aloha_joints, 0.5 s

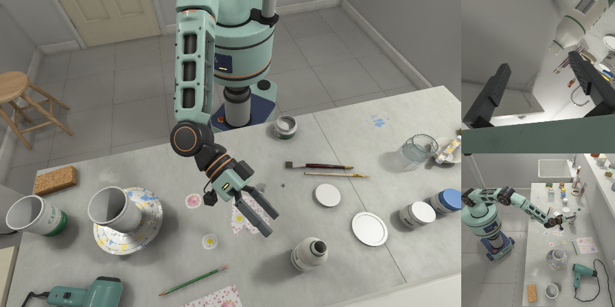R joints -23 66 4 59 98 48 4, 732 523 195, 23 94 -26, -64 -5 -76, 80. Torso joints 139. Camera 875 542 665, -43 -31 -85, -53 85 -4
[-0.409, 1.150, 0.070, 1.028, 1.702, 0.831, 0.071, 0.99, 0.139]

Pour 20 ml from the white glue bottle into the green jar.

[-0.448, 1.164, 0.178, 1.228, 2.204, 0.731, 0.230, 0.99, 0.139]
